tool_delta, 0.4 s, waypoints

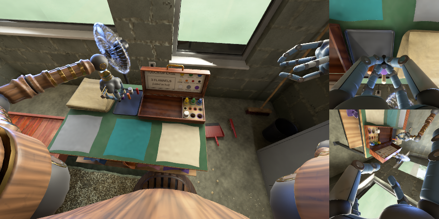R 538 386 469, -80 56 22, -28 -67 69, 40, tips 0 -30 179, 146 0 157, 0 30 179, -146 0 157. L -329 700 545, 1 100 0, -77 1 -64, 13, tips 0 16 179, 16 0 179, 0 -17 179, -17 0 179. Camera 1629, 0 85 53, 100 0 0

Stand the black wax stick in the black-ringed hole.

R500500500500500500499i500500501m500500500r500500500 L527478473500500500487t500494497i489500495m500509495r510500495
